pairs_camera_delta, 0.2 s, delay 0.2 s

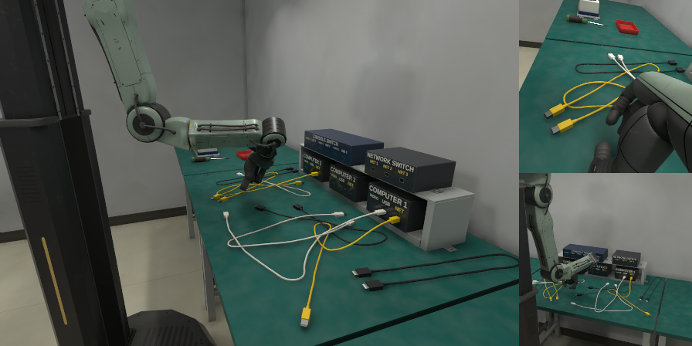R -55 50 1009, -38 88 28, 9 -26 96, 15, tips 22 32 128, 23 81 130, 8 52 89, -13 48 79. Base. Camera 1211, -2 -95 -30

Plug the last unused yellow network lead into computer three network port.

position x=-37 y=+10 z=+35 rotation rx=-0.4 ry=-22.2 rz=-4.5 grip=+1 thumb thumb_x=+0 thumb_y=+0 thumb_z=+0 index index_x=+0 index_y=+0 index_z=+0 middle middle_x=+0 middle_y=+0 middle_z=-1 ring ring_x=+0 ring_y=+1 ring_z=+0 | base forward=+0 left=+0 turn_left=+0.0
